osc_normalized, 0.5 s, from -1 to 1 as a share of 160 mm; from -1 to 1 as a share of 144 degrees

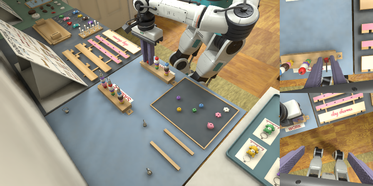R 367 69 262, 0 0 -100, 0 -100 0, 128. L 464 243 37, -1 -1 -100, 46 -89 0, 22. Base. Camera 650 843 565, -13 -63 -77, -95 30 -8

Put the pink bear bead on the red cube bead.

[0.000, 0.000, 0.000, 0.000, 0.000, 0.000, -1.00, -0.047, 0.193, 0.554, 0.000, 0.000, -0.002, 0.65, 0.000, 0.000, 0.000]
